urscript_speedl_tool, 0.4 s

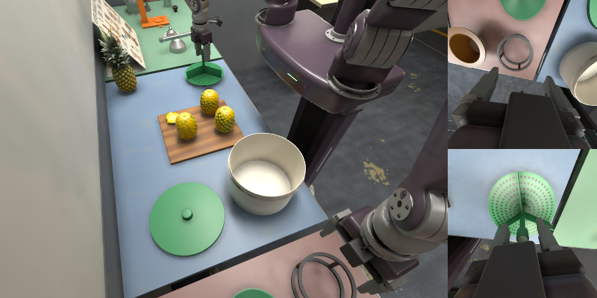R -97 586 989, 0 100 0, -63 0 78, 56. L 232 464 94, 0 100 -1, -40 1 91, 94. Base. Camera 1496, 0 80 60, 100 0 0

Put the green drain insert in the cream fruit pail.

speedl(in_tool([0.001, -0.001, 0.000, 0.00, 0.00, 0.00]), a=5) # right
rq_move(197) # right
speedl(in_tool([0.000, 0.000, 0.000, 0.00, 0.00, 0.00]), a=5) # left
rq_move(0) # left
set_base([0.000, 0.000, 0.000])
